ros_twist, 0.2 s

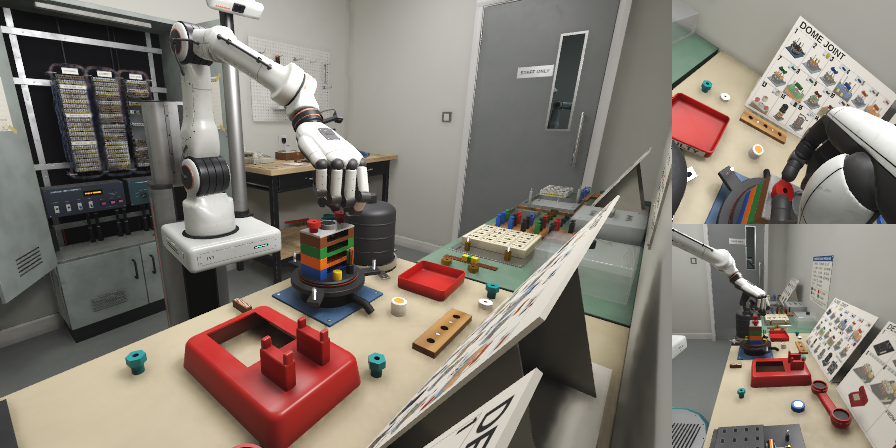R 590 90 170, 2 -1 -100, 100 -1 2, 8, tips 25 45 154, 25 87 157, 9 62 99, -14 58 88, -30 57 80. Base. Camera 1122 -361 361, -74 61 -29, 63 77 1

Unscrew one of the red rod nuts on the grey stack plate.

twist: {linear: {x: 0.001, y: -0.002, z: -0.001}, angular: {x: 0.01, y: 0.00, z: 0.71}}
gripper: {position: 0.000}
thumb: {thumb_x: 0.000, thumb_y: 0.007, thumb_z: 0.000}
index: {index_x: 0.000, index_y: 0.000, index_z: 0.000}
middle: {middle_x: 0.000, middle_y: 0.000, middle_z: 0.000}
ring: {ring_x: 0.000, ring_y: 0.000, ring_z: 0.000}
little: {little_x: 0.000, little_y: 0.000, little_z: 0.000}
cmd_vel: {linear: {x: 0.000, y: 0.000}, angular: {z: 0.00}}
